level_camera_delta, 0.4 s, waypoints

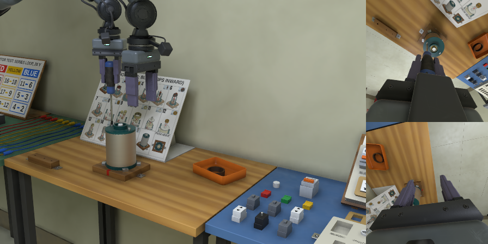R -100 225 1027, 1 100 0, -56 1 -83, 62. L -221 219 1273, 0 100 1, 99 1 -14, 30. Base. Camera 514, 0 27 96, 100 -1 0

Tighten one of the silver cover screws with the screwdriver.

R500500500500500500500 L499502499500561500471 B500500500
